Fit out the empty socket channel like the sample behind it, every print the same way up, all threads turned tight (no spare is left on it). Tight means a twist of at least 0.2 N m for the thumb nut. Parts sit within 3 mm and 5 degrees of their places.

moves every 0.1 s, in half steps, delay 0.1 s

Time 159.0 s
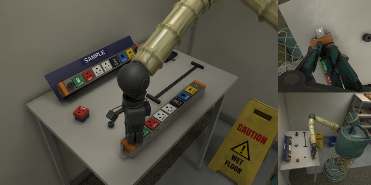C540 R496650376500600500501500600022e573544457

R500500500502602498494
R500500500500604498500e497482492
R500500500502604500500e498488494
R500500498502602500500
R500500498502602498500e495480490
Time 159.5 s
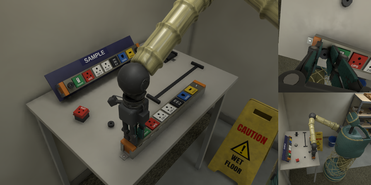C540 R496650376500600500577500564022e572540454

R500500498502604498500
R500500498502604498500e495476488
R500500498502602498500
R500500498502602498500e493476486
R500500498502604498500e493478486
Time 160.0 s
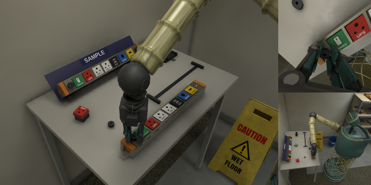C540 R497650376500600500593500464022e571534451

R500500498500604498500
R500500498500602498500e493474482
R498500498500602498500e493476484
R498500498500604498500e491474481
R498500498500606498500e491472477
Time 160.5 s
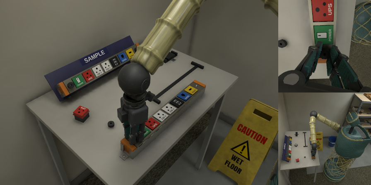C540 R497650376500600500523500403022e569526446

R498500498500608498500e492470475
R498500498500608498500e490468473
R500500498500608498500e490464469
R500500498502608498500e490464467
R500500498502608498500
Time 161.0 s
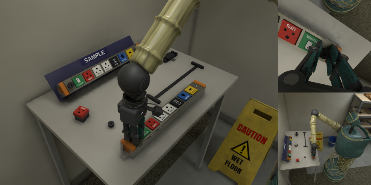C540 R497650376500600500437500422022e567517439

R500500498502592498500e488464465
R500500496502562498500
R500500496500544500500
R500500496500538500500e493486484
R500500496500536500500
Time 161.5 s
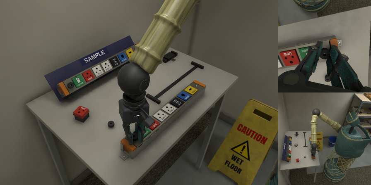C540 R497650376500600500404500472022e565510432

R500500496500536498500
R500500496500542498500e493484478
R500500496502570498500e490474465
R500500496502594498500
R500500496502582498500e485464449
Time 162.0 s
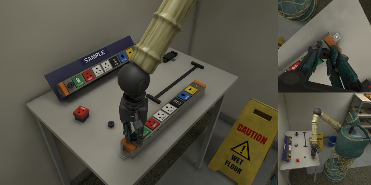C540 R497650376500600500404500528022e563503423

R500500496500554498500e485470453
R500500496500526498500
hold
hold
R500500500500500500500
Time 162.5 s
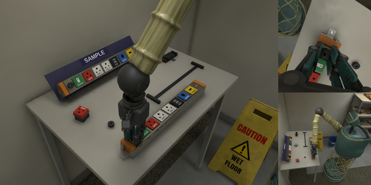C540 R496650376500600501414500552022e561498416

hold
hold
hold
R500500498500480500511
R500500496498458500500e508520533
R500500498498426500500e512536555
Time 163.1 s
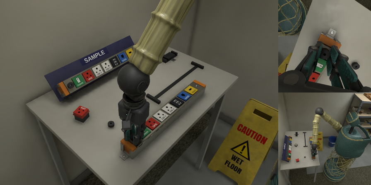C540 R496650376500600500408500539033e561500419

R500500500498398500500e516548565
R500500500500386500500e516550563
R500500500500386502500
R500500500498388502500e515546551
R500498500498392500500e513548549
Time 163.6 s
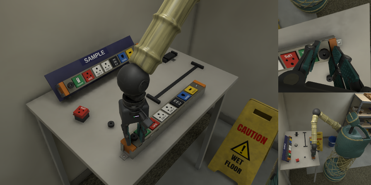C540 R496650376500600500413500451033e566512435

R500500500500392500500
R498500500500392500500e508540535
R498500498498392500500
R500500500498394500500e510538531
R502500502498394502500
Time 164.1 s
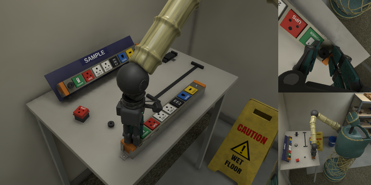C540 R496650376501600500495500400033e568523444

R502500500498396502500e510532525
R500500498500396502500e505532520
R500502498500396500500e505530520
R498500500500398500500
R500500500498398500500e505526516
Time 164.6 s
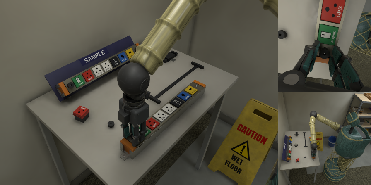C540 R497650376501600500580499440033e570531450

R500498500498396502500e507528516
R500500500498396502500e507524514
R500500500500398500500e503522512
R500500498500398500500
R500500498500398500500e501524510
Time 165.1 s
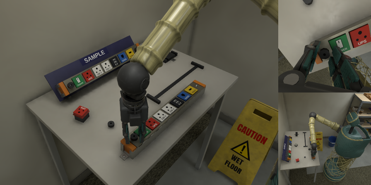C540 R496650376501600500591499541033e571537453

R500500500498398502500
R500500500498396502500e505520510
R500500500500396500500e501518508
R500500498500398500500
R498500500498398500500e503518508
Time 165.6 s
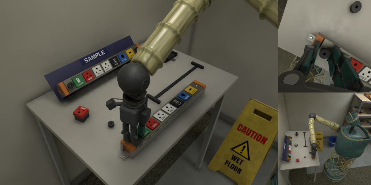C540 R496650376501600500528499596033e572542456

R500500500498404500500
R502500500500426500500e502516506
R500498498500458502485
R498500498500500500500
R500500500500538500500
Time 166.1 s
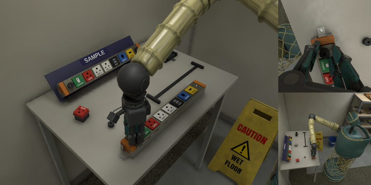C540 R496650376500600500465500594023e572545457

R500500500500572500500e500488496
R500500500500594500500e498488494
R500500500502602498494e496486494
R500500500502602498500
R500500498502602500500e495482490
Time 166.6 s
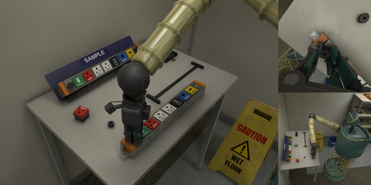C540 R496650376501600500539500592022e572541455

R500500498502604500500
R500500498502604498500e495480490
R500500498502602498500
R500500498502602498500e493480488
R500500498502604498500
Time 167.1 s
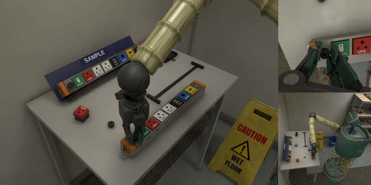C540 R496650376500600500598500521022e571536453

R500500498500604498500e493478486
R500500498500602498500e495480486
R500500498500602498500e495478486
R498500498502604498500e491476483
R498500498502604498500
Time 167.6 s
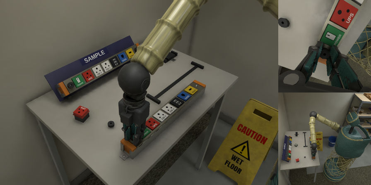C540 R497650376500600500573500431022e570529449

R498500498500604498500e491472479
R498500498500604500500e493472480
R498500498500606500500e492470475
R498500498500608498500e492468473
R498500498502608498500e490466469
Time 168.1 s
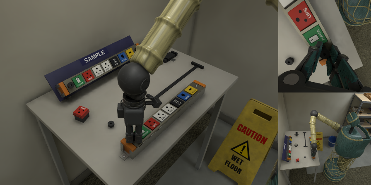C540 R497650376500600500483500401022e568521442

R498500498502608498500
R500500498502608500500e489458461
R500500498502592500500
R500500498502564498500e490476473
R498500498500544498500
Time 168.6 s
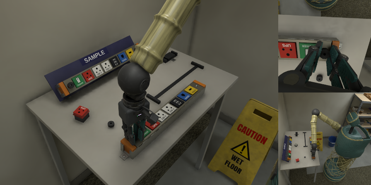C540 R497650376500600500409500458022e565512434

R500500498500536498500
R500500498502536500500e493484482
R500500496502536500500
R500500496500544498500
R500500496500572498500e489472461
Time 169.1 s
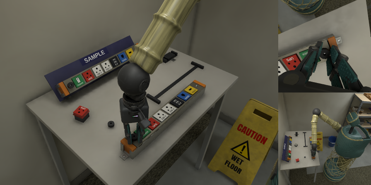C540 R497650376500600500401500489022e564507429

R500500496500594498500
R500500496502580498500e485466451
R500500496502554498500e485470453
R500500496500528498500
hold
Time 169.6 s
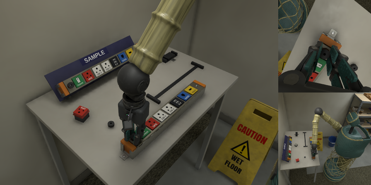C540 R496650376500600500414500550022e561499417

hold
R500500500500500500500
hold
hold
hold
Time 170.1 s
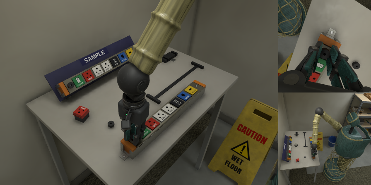C540 R496650376500600500415500552022e561499417

R500500500500500500514
hold
hold
hold
hold
R500494498500498500500
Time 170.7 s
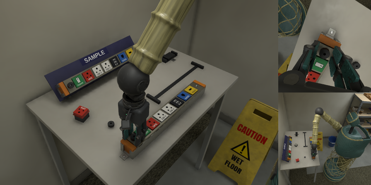C540 R496650376501600500415500552036e561499417

R498488498500496500508e505488492
R494478504500486500500e512490501
R485470513500474500500
R474478528498456500500
R463492544498436500500e518548569
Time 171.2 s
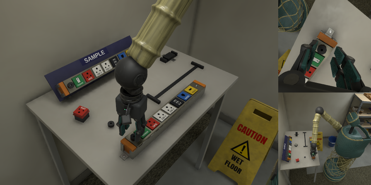C540 R492644381501600500404501528044e565499421

R454498553500422502500e515564577
R450500557500414502500e513568573
R448500559500410502500e510568565
R448502559500410502500e508566557
R452506553500416502500e503562544
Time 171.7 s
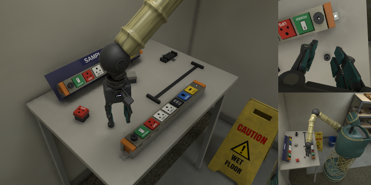C540 R480644395500600500410500457044e568517440

R461514542500432502500e498552532
R474524530500452502500e493544522
R485538517500472500500e485536511
R491544507502486500500e484526503
R496536502e488518501
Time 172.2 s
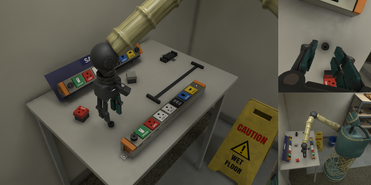C540 R474652402501600500434500425044e565529445

R500520498e494510502
R502508498e498502500
Re502498500
hold
hold
hold
